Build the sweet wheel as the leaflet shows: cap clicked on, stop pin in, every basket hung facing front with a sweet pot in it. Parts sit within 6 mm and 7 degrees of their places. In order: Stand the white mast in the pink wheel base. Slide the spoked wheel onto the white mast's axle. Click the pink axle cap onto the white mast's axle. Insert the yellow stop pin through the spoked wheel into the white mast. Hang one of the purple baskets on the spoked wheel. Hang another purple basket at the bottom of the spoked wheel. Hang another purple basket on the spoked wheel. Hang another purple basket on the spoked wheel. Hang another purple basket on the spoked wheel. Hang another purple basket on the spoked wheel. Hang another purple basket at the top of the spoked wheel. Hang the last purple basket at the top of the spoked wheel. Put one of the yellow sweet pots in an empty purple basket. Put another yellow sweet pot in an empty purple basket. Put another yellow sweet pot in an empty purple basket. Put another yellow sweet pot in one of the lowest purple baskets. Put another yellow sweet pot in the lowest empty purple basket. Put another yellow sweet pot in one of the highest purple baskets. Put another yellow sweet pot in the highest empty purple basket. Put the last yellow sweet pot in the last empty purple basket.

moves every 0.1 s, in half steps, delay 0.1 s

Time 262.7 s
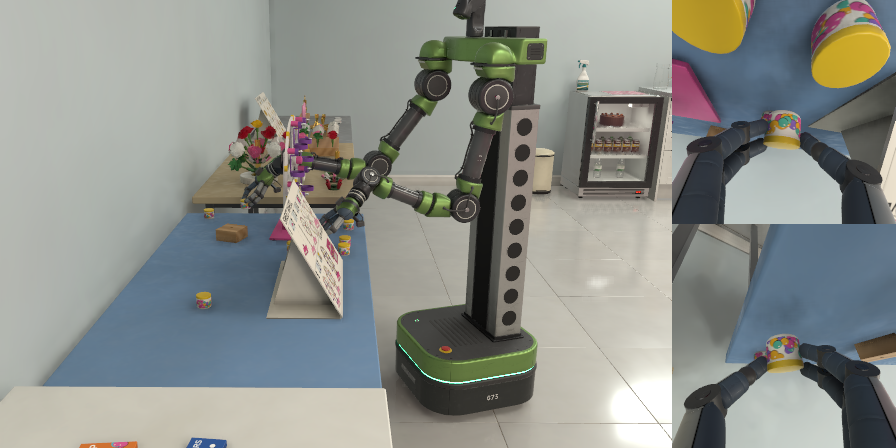C516 R417655859441569458554495416031t500476645i512524646m488524647e542626882 L488653751427567488518502402031t500523645i512475646m488475646e609641784

R675428526504512495500 L494374597502520501500
R677426520504518495500 L482388596500522500500
R677426514503524497500 L474410589500524500500
R678426506503526497500 L470436570500520500500
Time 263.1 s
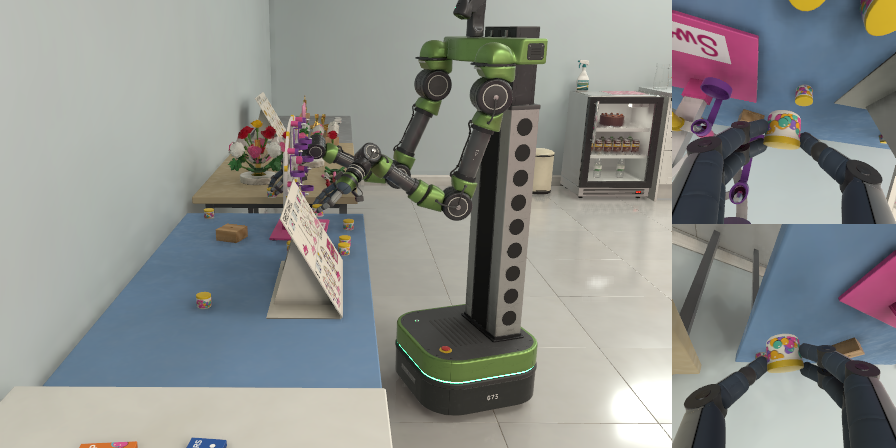C516 R443644863440571463548495412031t500476645i512524646m488524647e561636885 L487635766426567495509503400031t500523645i512475646m488475646e603640786

R678428497503524497500 L476458551500516500500
R674434478501520496500 L485476528
R665442457502514494500 L494488515502506501500
R641454431500506496500
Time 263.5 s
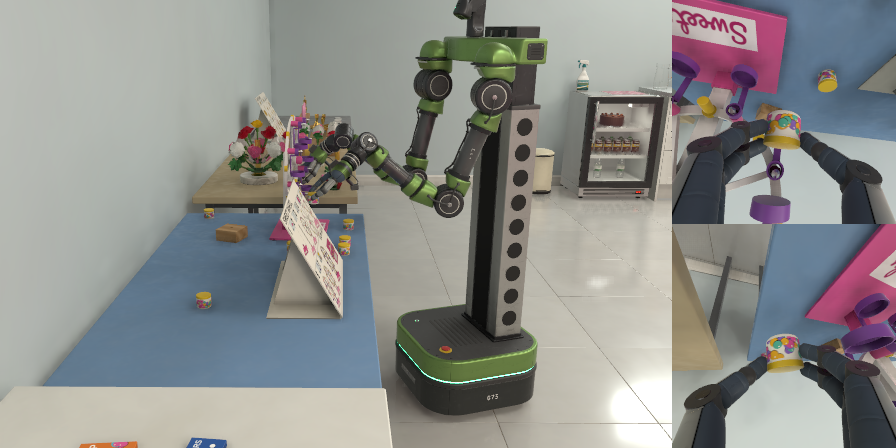C516 R470634862437572472537496407031t500476645i512524646m488524647e578641886 L483628774426567501501503400031t500523645i512475646m488475646e597638787

R612468413497502497500
R569480413496504500500 L500498500
R529488426495506502500
R488492444497506503500
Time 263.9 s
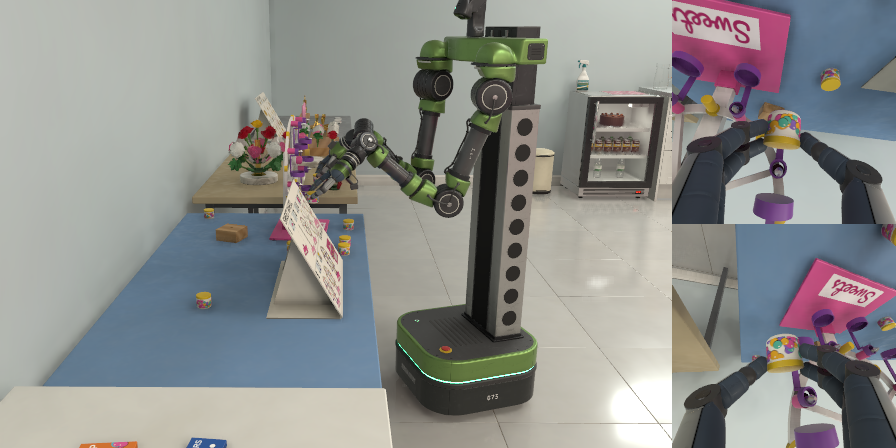C516 R486629851436572473534495406031t500476645i512524646m488524647e585642885 L483628774426567503500504400031t500523645i512475646m488475646e596637787

R460496459
R449496471
R452498479
R466498487
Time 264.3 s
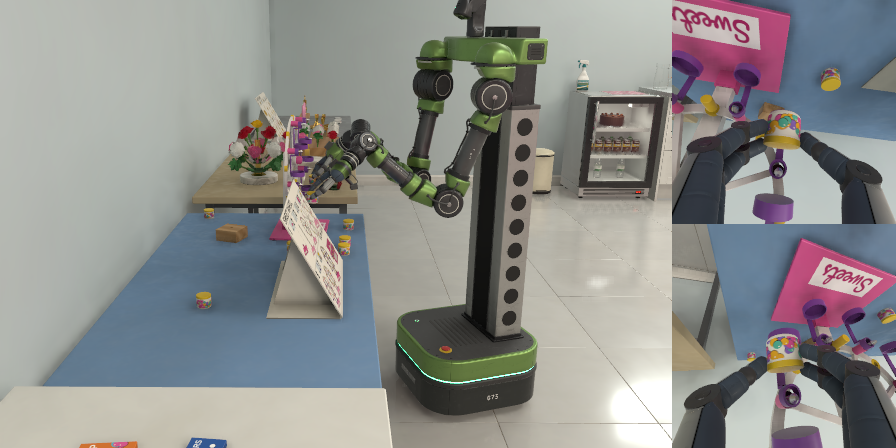C516 R481629844435572474532494406031t500476645i512524646m488524647e580641881 L483628774426567503500504400031t500523645i512475646m488475646e596637787

hold
hold
hold
hold
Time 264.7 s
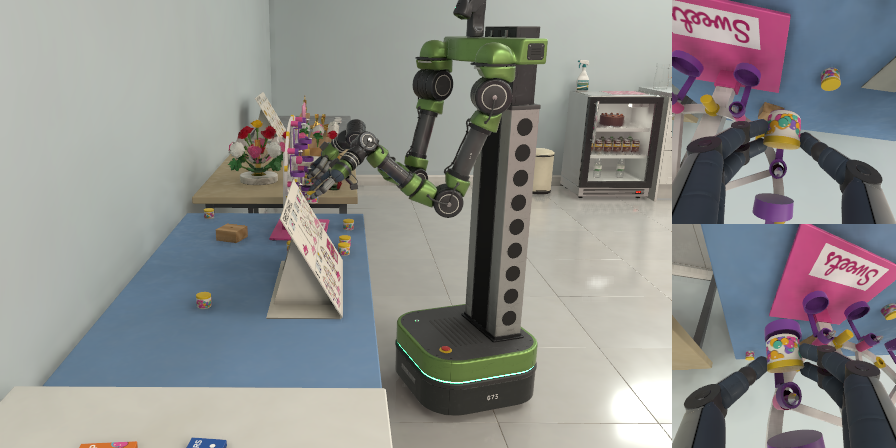C516 R477629843435571473532494406031t500476645i512524646m488524647e576640879 L483628774426567503500504400031t500523645i512475646m488475646e596637787

R496500499 Lt500491498
R491502494
R490506494499500497500
R490510494
R495514496
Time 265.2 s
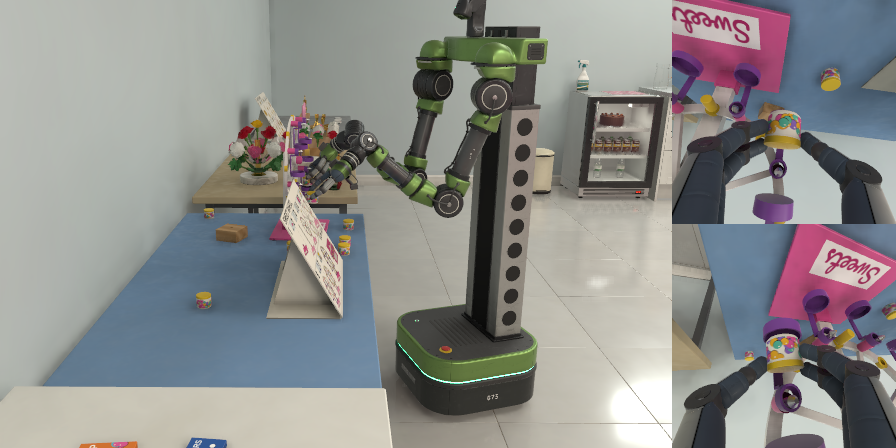C516 R476629842436572473532494406031t500476645i512524646m488524647e576640878 L483628774426567503500504400032t500524645i512475646m488475646e596637787

R498516499500498500500
R500514500 Lm500509498
R502512501
hold
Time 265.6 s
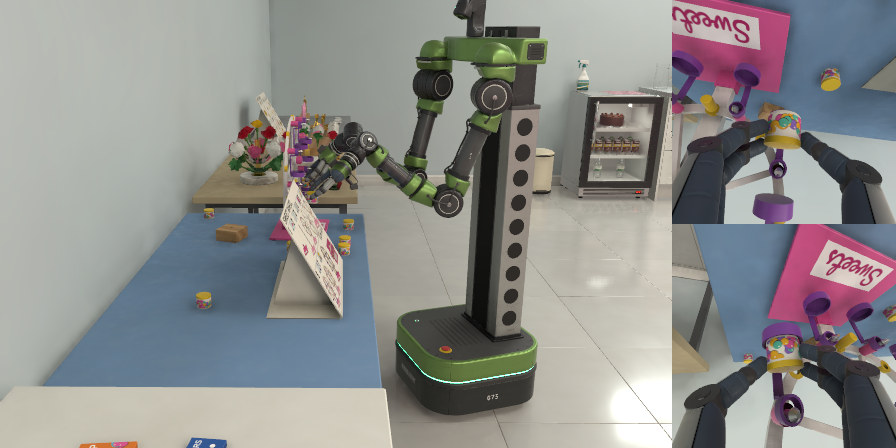C516 R475632842436572473533494406031t500476645i512524646m488524647e576640879 L483628774426567503500504400032t500524645i512476646m488475646e596637787

Lt500491498i500507498
hold
hold
hold
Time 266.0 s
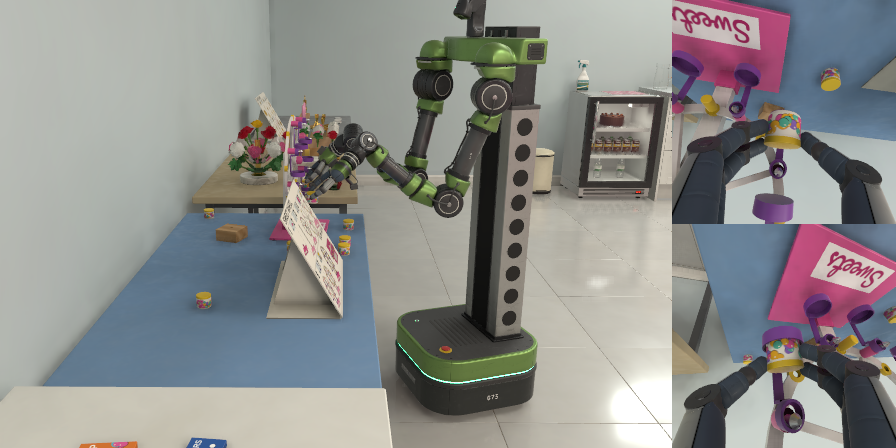C516 R475633842436572473533494406031t500476645i512524646m488524647e577640879 L483628774426567503500504400032t500524645i512476646m488475646e596637787

hold
Rt500507498i500494499m500493498 Lt500492498i500506498m500507498
Rt500502499i500498499m500497499
Rt500499500i500501500m500501500
Rt500498500i500502500m500502500
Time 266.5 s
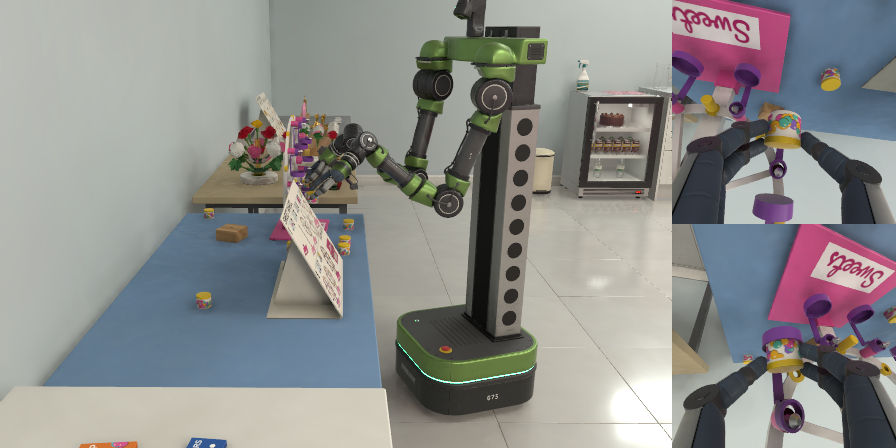C516 R475633842436572473533494406033t500475645i512524646m488525647e577640879 L483628774426567503500504400032t500524645i512476646m488475646e596637787

Rt500497500i500503500m500503500
Rt500496500i500504500m500504500
Rt500494500i500507500m500506500
hold
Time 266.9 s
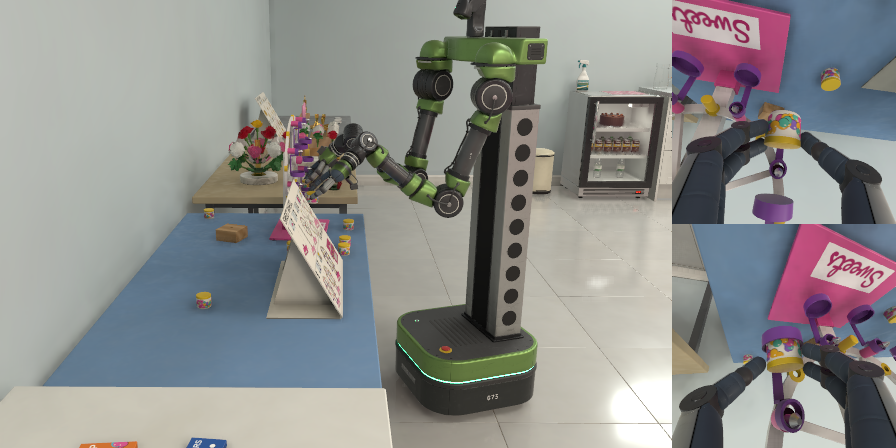C516 R475633842436572473533494406040t500471645i512528646m488529647e577640879 L483628774426567503500504400032t500524645i512476646m488475646e596637787

Rt500496501
hold
R504500501m500501500
R513498505
R526494510
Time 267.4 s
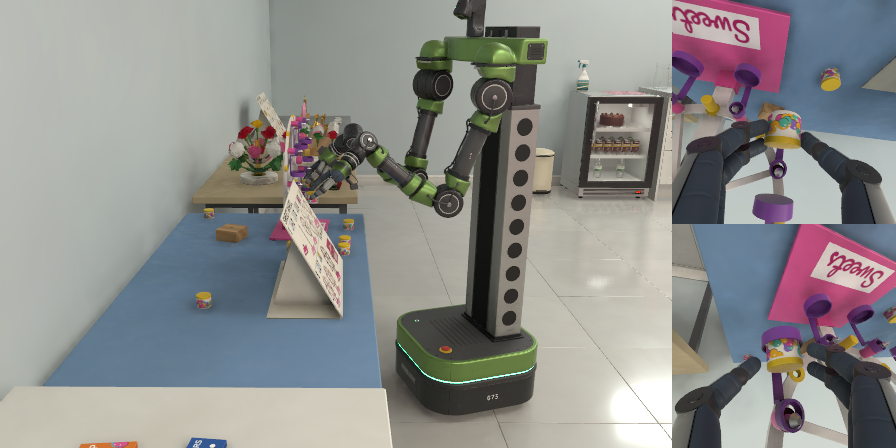C516 R475633842436572473533494406050t500466646i512533646m488533647e577640879 L483628774426567503500504400032t500524645i512476646m488475646e596637787

R547490518
R559488525498502499500
R564490527492506499500
R560492523481512499500
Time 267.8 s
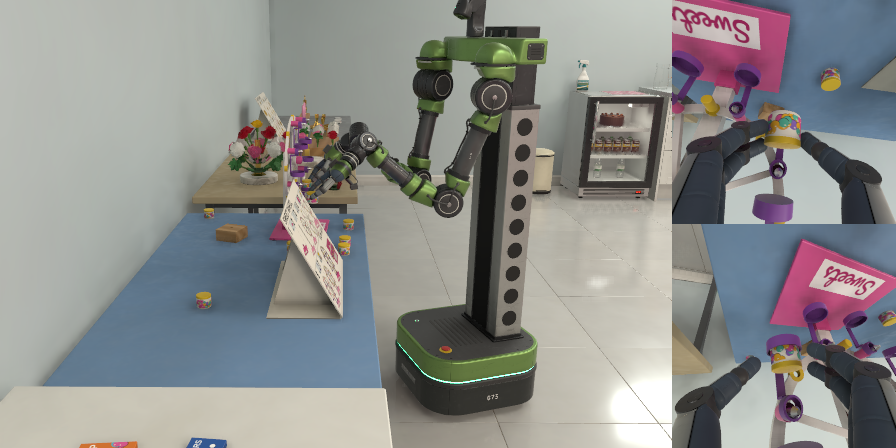C516 R482631844436572473533493406050t500466646i512533646m488533647e580641881 L483628774426567503500504400032t500524645i512476646m488475646e596637787

R550498515467520498500
R541504505452526496500t500499500i500501500m500501500
R535510494441530492500
R533514487436532488500
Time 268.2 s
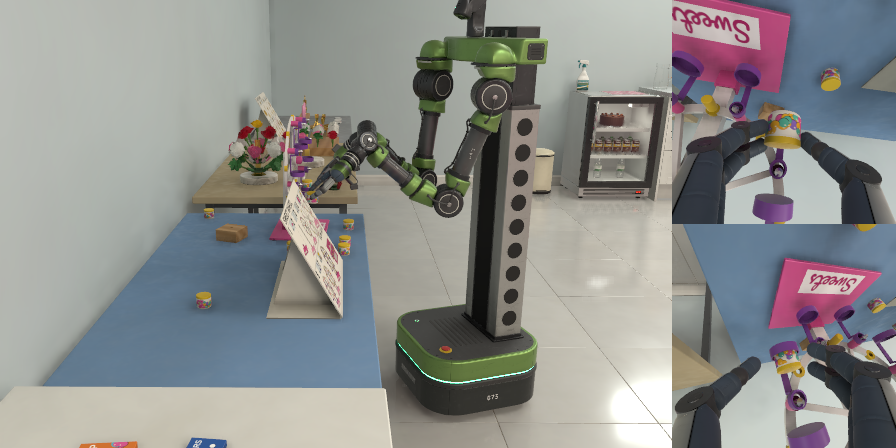C516 R489631846434567467523476406050t500466646i512533646m488533647e586642885 L483628774426567503500504400032t500524645i512476646m488475646e596637787

R531516482433532484500
R530518479435532481500
R528520477433532478500
R529520475435532474500
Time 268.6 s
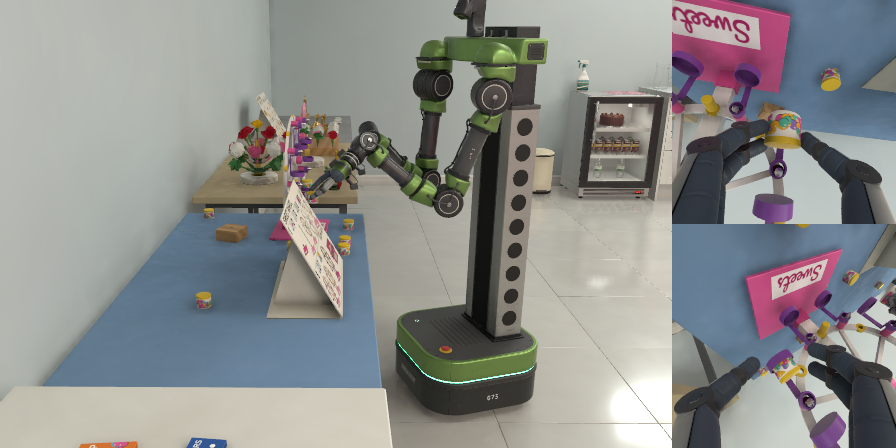C516 R493634843432559456504444417051t500465646i512533646m488533647e591643888 L483628774426567503500504400032t500524645i512476646m488475646e596637787

R530520473436534473500
R530520473439534470500
R532520474440534468500
R532518474440532466500
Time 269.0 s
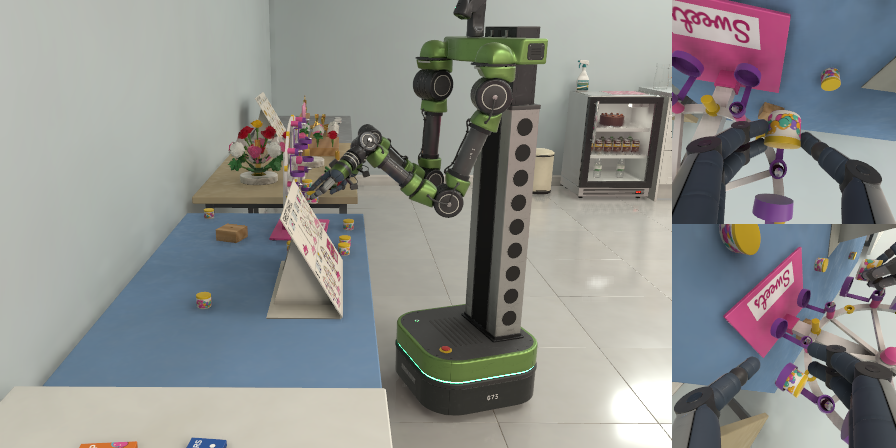C516 R498637839431553450482421442051t500465646i512533646m488533647e594643891 L483628774426567503500504400032t500524645i512476646m488475646e596637787

R532518474442532462500
R532518474444532461500
R532516474446534457500
R532516474449534454500
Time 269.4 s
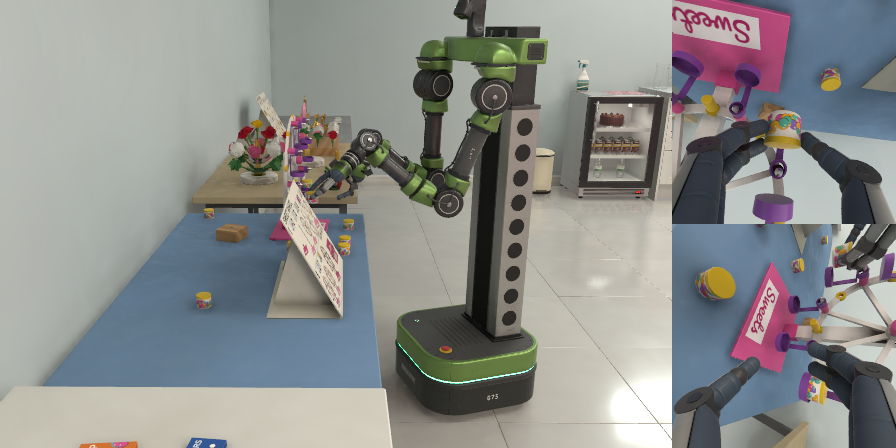C516 R502640835432550446458413473051t500465646i512533646m488533647e598643892 L483628774426567503500504400032t500524645i512476646m488475646e596637787

R531516476450534452500
R531516476451532451500
R533514476453532449500
R533512476454532448500
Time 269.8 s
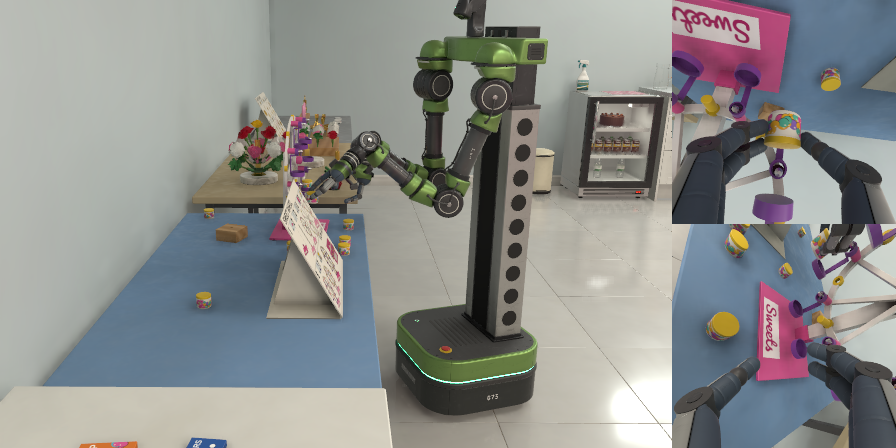C516 R507642831435552445435424505051t500465646i512533646m488533647e600643893 L483628774426567503500504400032t500524645i512476646m488475646e596637787

R532512478457532445500
R534512479460530443500
R532512478463530442500
R533510481463530440500
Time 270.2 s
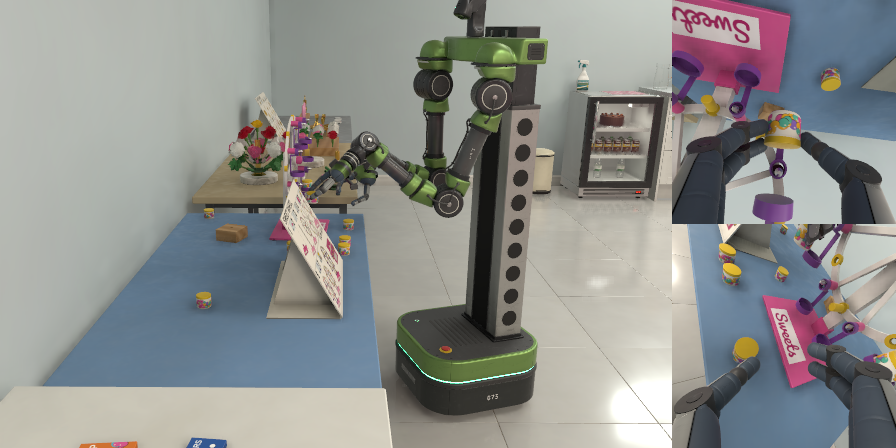C516 R512644827441557443420449532051t500465646i512533646m488533647e601643894 L483628774426567503500504400032t500524645i512476646m488475646e596637787

R533510481466528439500
R531508482468526438500
R527506485474522447500
R521504489480518458500
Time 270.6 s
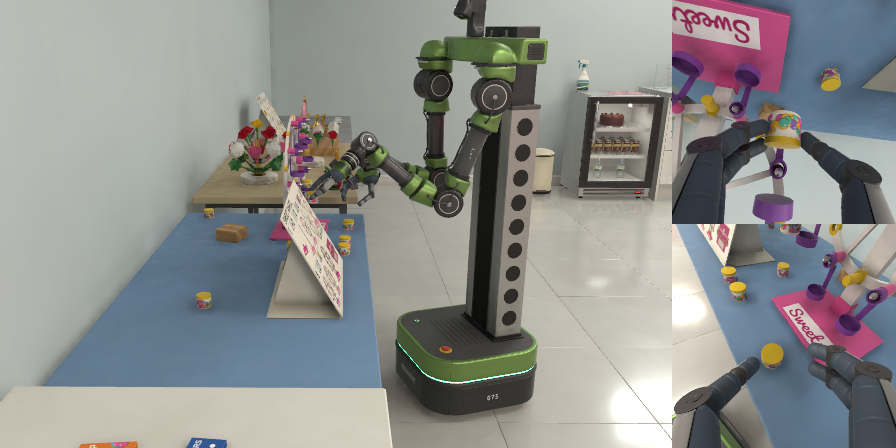C516 R517646824452564441416484551051t500465646i512533646m488533647e603643894 L483628774426567503500504400032t500524645i512476646m488475646e596637787

R516502493487510473500
hold
R505500498498502495500
hold
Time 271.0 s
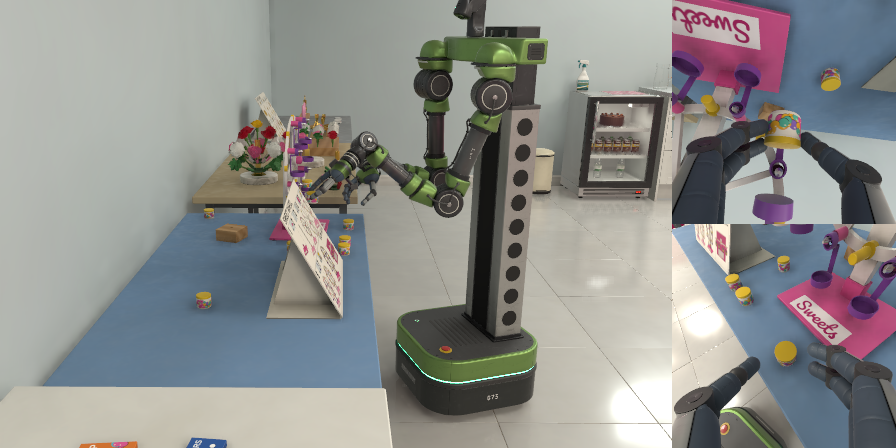C516 R519647823458567439417500556051t500465646i512533646m488533647e603643894 L483628774426567503500504400032t500524645i512476646m488475646e596637787

hold
R502500501500500500500
hold
L496498500498500499500
L489496500499500497500
L480496501497500497500t500491497m500508498
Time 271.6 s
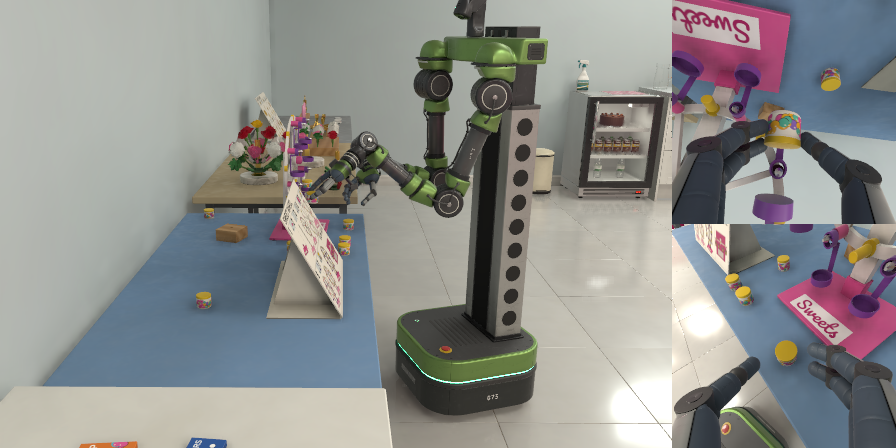C516 R519647823458567439418500557051t500465646i512533646m488533647e603643894 L483628774426567503500504400032t500524645i512476646m488475646e596637787

L476496501498500495500
L474498501498500495500
L472498500
L472498500500500496500t500490497i500508498m500509498
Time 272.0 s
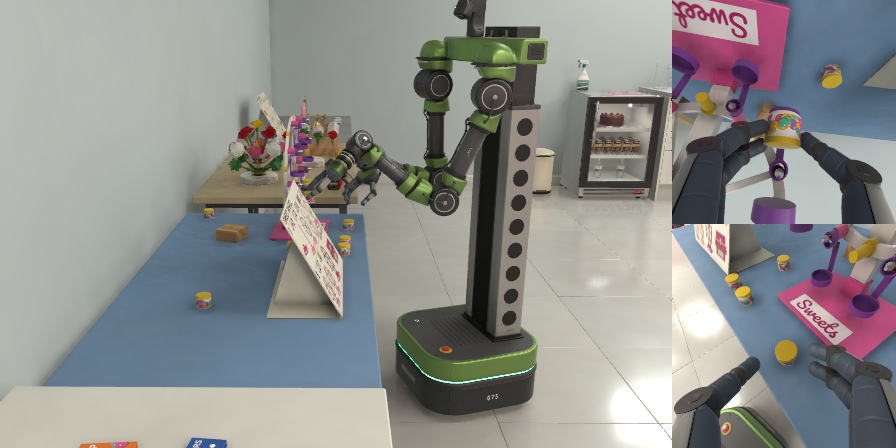C516 R519647823458567439418500557051t500465646i512533646m488533647e603643894 L479628774427569502500502400032t500524645i512475646m488475646e592636788

L472498500
L472500500499500497500
L474502501
L474504501
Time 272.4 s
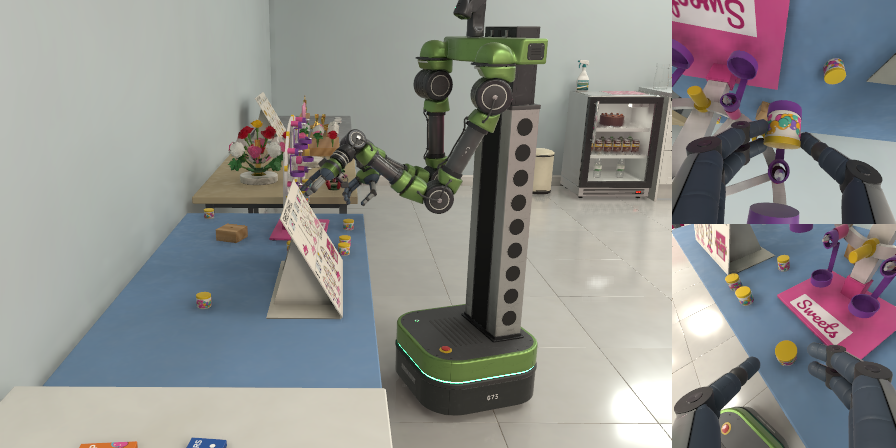C516 R519647823458567439418500557051t500465646i512533646m488533647e603643894 L475628774429570501500502400031t500524645i512475646m488475647e588634788

L478506502
L485510500
L491514501
L498516499
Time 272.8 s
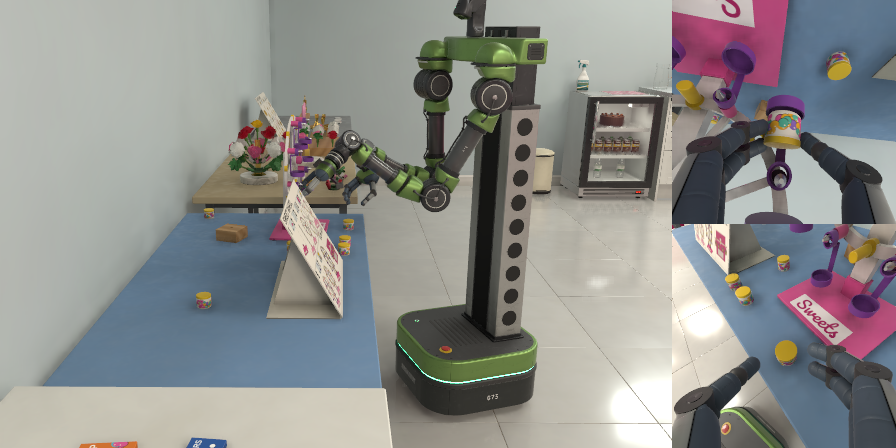C516 R519647823458567439418500557051t500465646i512533646m488533647e603643894 L471629774429570501500502400031t500524645i512475646m488475647e585633788

L500514500
hold
L502504501
hold
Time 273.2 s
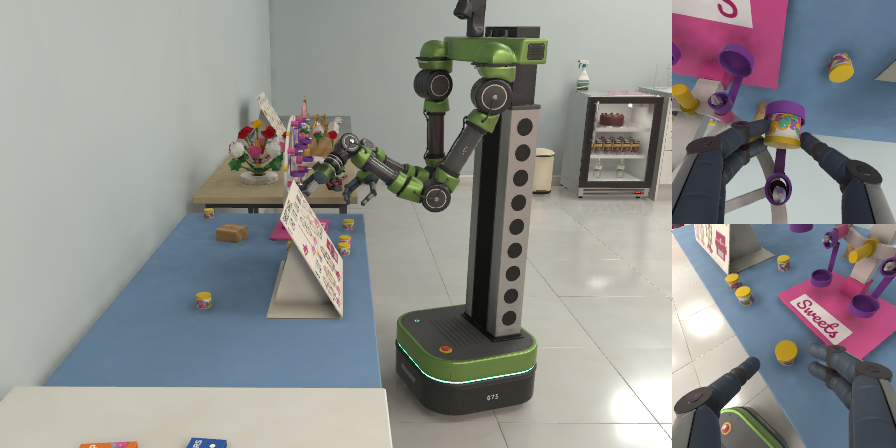C516 R519647823458567439418500557051t500465646i512533646m488533647e603643894 L470631774429570501500502400031t500524645i512475646m488475647e586633788

L502500501501500498500
hold
hold
hold
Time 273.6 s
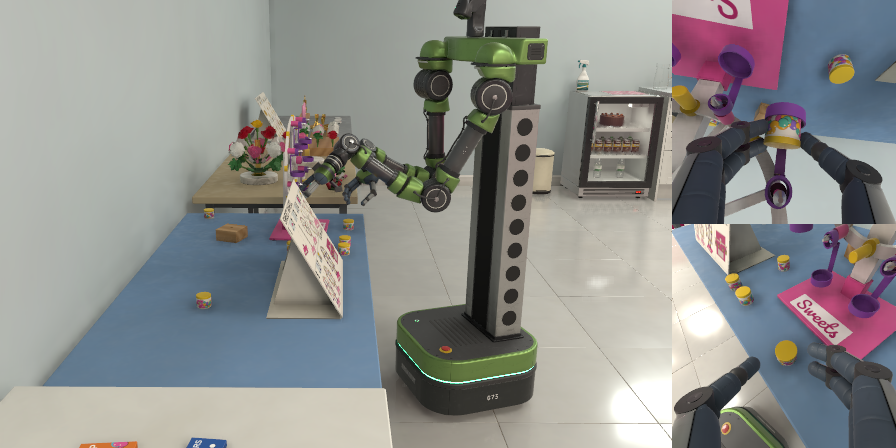C516 R519647823458567439418500557051t500465646i512533646m488533647e603643894 L470632774429571501500502400031t500524645i512475646m488475647e586633788

Lt500493498i500506499m500507498
Lt500498500i500502500m500503500
Lt500501500i500499500m500499500
Lt500502500i500498500m500498500
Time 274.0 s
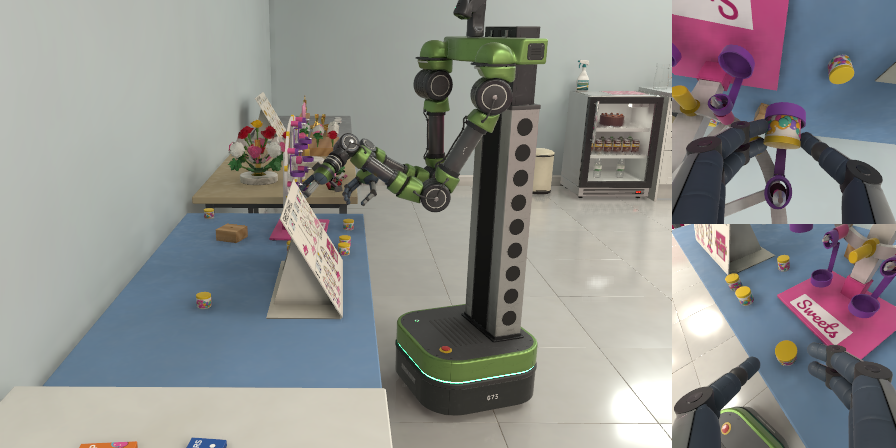C516 R519647823458567439418500557051t500465646i512533646m488533647e603643894 L470632774429571501500502400033t500524645i512475646m488474647e585633788

Lt500503500i500497500m500497500
Lt500504500i500496500m500496500
Lt500507500i500494500m500494500
Lt500506500
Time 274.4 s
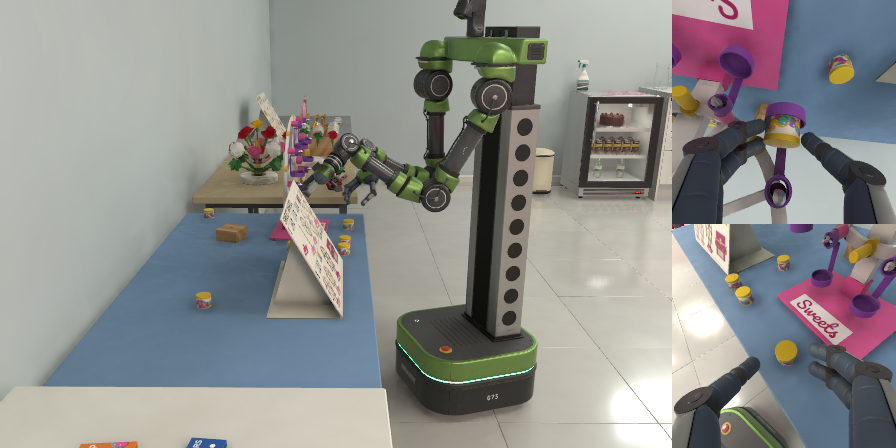C516 R519647823458567439418500557051t500465646i512533646m488533647e603643894 L470632774429571501500502400040t500528645i512471646m488471647e585633788

hold
Lt500502500
R500498500t500496500i500504500m500504500 L504498500
R495492507499504502500 L515496500
R489484517499510504500 L533494498
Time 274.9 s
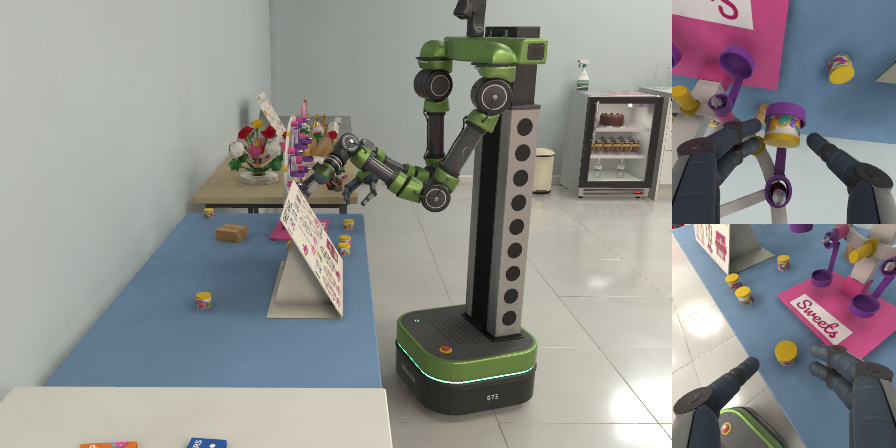C516 R519647823458567439418500557055t500463646i512535646m488535647e603643894 L470632774429571501500502400049t500533645i512467646m488467647e585633788

R476470534497522507500 L556490499
R462456552494534510500 L574488499501498503500
R448438572492546514500 L574488497509490506500
R439424590489554517500 L565492498519480512500t500502500i500499500m500499500
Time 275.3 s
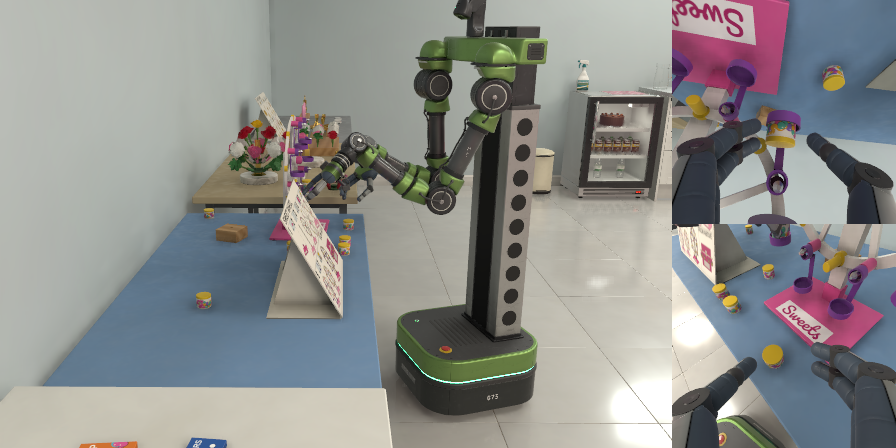C516 R515643828449564443425499566059t500461646i512537646m488537647e605642894 L478631774429570501501502400049t500534645i512467646m488467647e590635788

R433416598488558519500 L553496495531468519500
R435418599486558520500 L543500493542460525500t500501500
R443430585486552518500 L538504491547454527500
R452446567488542515500 L532506489550452531500
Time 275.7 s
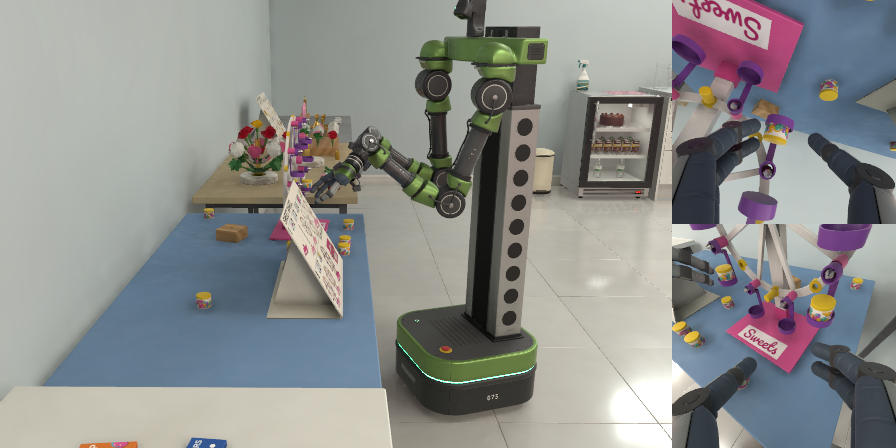C516 R504630843429556457447498585059t500461646i512537646m488537647e608642894 L486630773422563500515519403051t500535645i512467646m488466647e598638787

R462470541492528510500 L528506489552450531500
R471488519496518505500 L526510489552450531500
R481498505 L525510486552450531500
R491502501499504502500 L523512485552450531500
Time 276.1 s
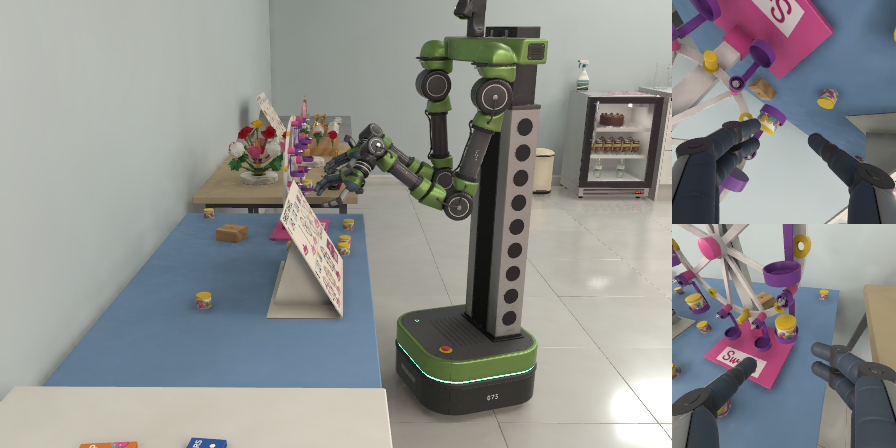C516 R498626850420550466461500592059t500461646i512537646m488537647e609642893 L490631772414550494533548419051t500535645i512467646m488466647e605640787

R498500499 L523512485552450531500
L523512485553450529500
L523512485555452530500
L521512485555452530500
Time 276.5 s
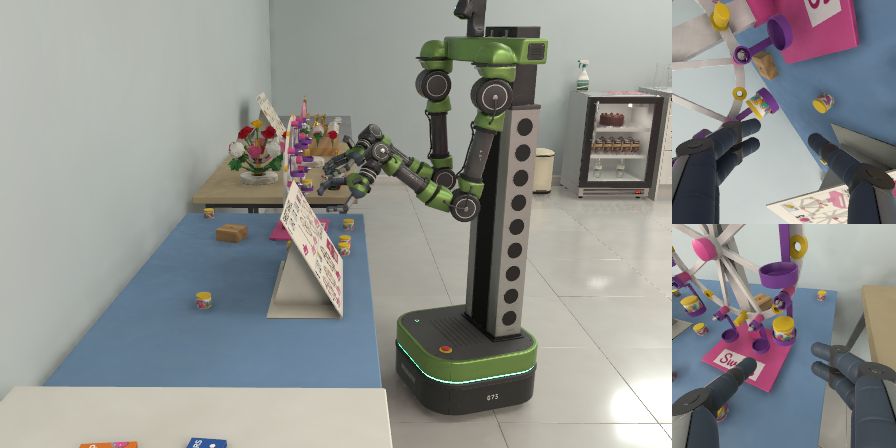C516 R497626850420550467462500592059t500461646i512537646m488537647e609642893 L493633769409539483542573446051t500535645i512467646m488466647e610641786

L521512485555452530500
L521514485555452530500
L520514487555452530500
L520514487555452530500
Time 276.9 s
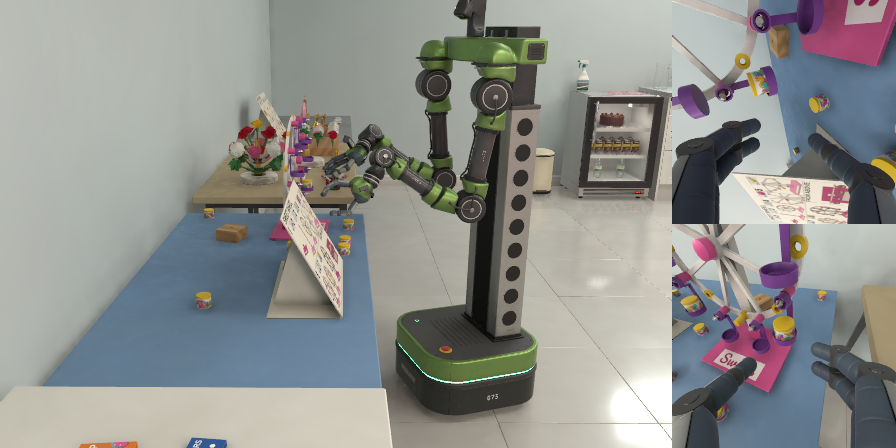C516 R497626850420550467462500592059t500461646i512537646m488537647e609642893 L496634767410531470538591480051t500535645i512467646m488466647e615642786

L520512487555452530500
L523512485556452528500
L523514485556452528500
L522514487556452528500
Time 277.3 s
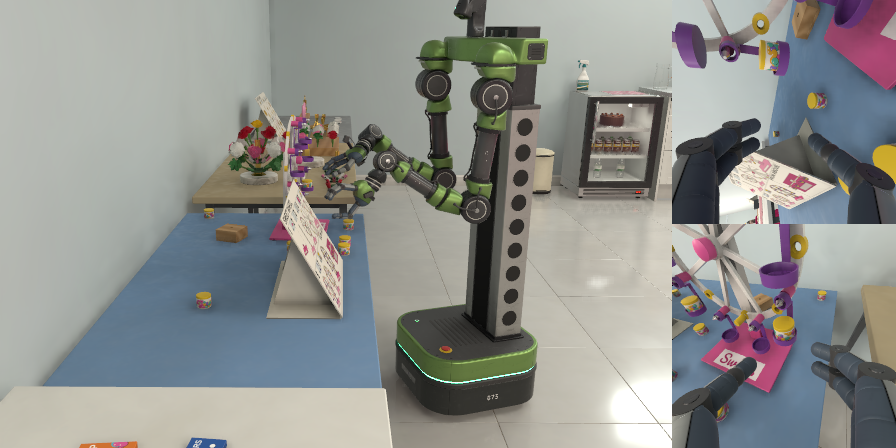C516 R497626850420550467462500592059t500461646i512537646m488537647e609642893 L499636764415528455523596516051t500535645i512467646m488466647e619642786

L520514487556452528500
L522512487556452528500
L522514487556452528500
L522512487556452528500
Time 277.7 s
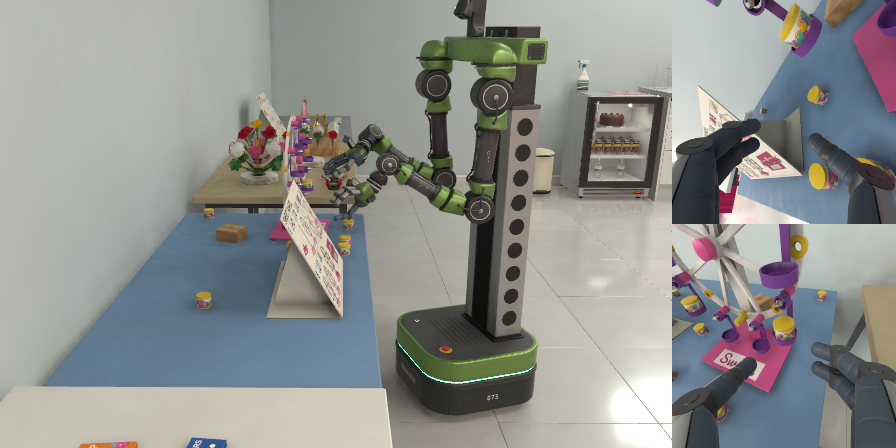C516 R497626850420550467462500592059t500461646i512537646m488537647e609642893 L502639762424531443501589546052t500535645i512467646m488466647e622643786

L522512487556452528500
L522512487556452526500
L521514489556452526500
L521514489556452528500
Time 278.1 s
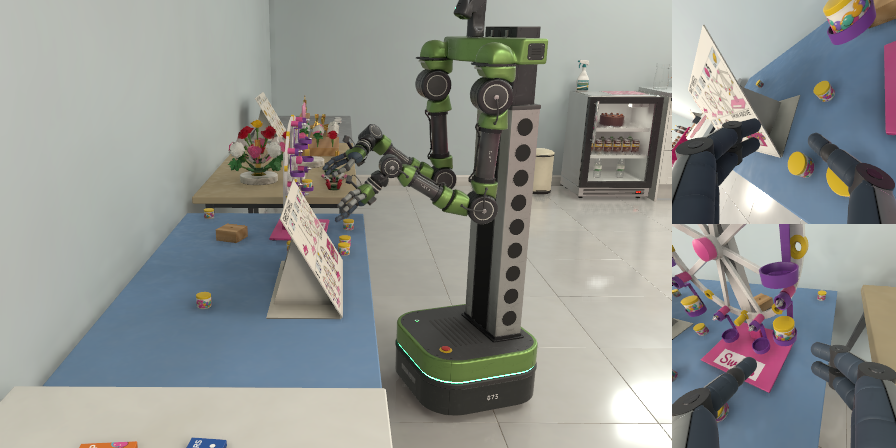C516 R497626850420550467462500592059t500461646i512537646m488537647e609642893 L506641760435539435475570567052t500535645i512467646m488466647e625643786

L520514488556450528500
L520514488556450528500
L521512489556452528500
L522512487554452528500
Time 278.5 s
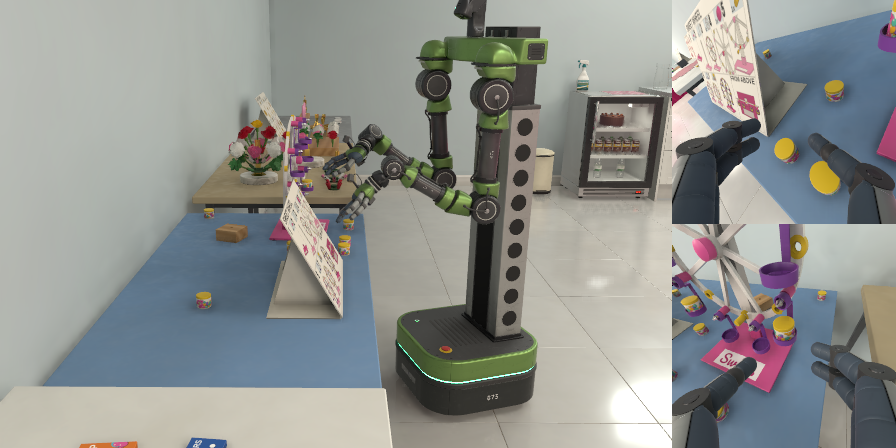C516 R497626850420550467462500592059t500461646i512537646m488537647e609642893 L509643758446550432448543574052t500535645i512467646m488466647e627643786

L522512487554452528500
L520512488554454528500
L517510490546460525500
L514508492538468519500
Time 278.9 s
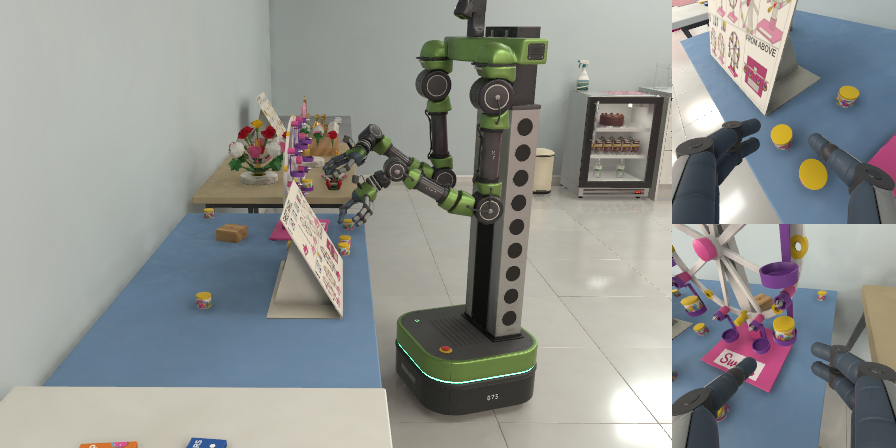C516 R497626850420550467462500592059t500461646i512537646m488537647e609642893 L512646756454562436426514566052t500535645i512467646m488466647e629643786

L510506495523478511500
L507502498512488507500
hold
hold
